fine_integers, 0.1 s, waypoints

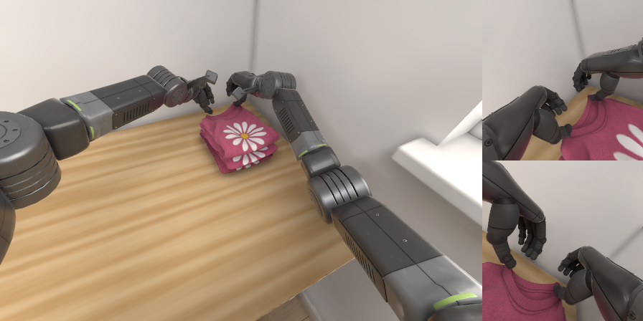R 810 -120 94, 41 23 -88, 83 30 47, 27, tips 14 26 124, 21 68 125, 4 68 125, -13 68 122, -28 71 109. L 774 -36 94, 20 -38 -90, -96 11 -26, 27, tips 14 -26 124, 21 -68 125, 4 -68 125, -13 -69 122, -28 -70 110. Base. Camera 166 -16 479, 67 -14 -73, -18 -98 3
81015,-11971,9399,16208,23491,6361,2696,1447,2605,12403,2116,6828,12526,403,6775,12531,-1256,6829,12177,-2776,7074,10913,77363,-3571,9390,19234,-22702,6591,2703,1444,-2597,12430,2094,-6794,12505,388,-6807,12514,-1257,-6859,12174,-2789,-7045,10953,0,0,0

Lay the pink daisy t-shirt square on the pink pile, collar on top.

80837,-12051,10265,16108,23568,6373,2806,1459,2592,12406,2110,6773,12524,405,6782,12528,-1253,6836,12174,-2768,7024,10914,77142,-3515,10241,19233,-22698,6588,2740,1544,-2497,12430,2094,-6894,12505,392,-6731,12510,-1253,-6782,12169,-2784,-7011,10954,-64,25,-6
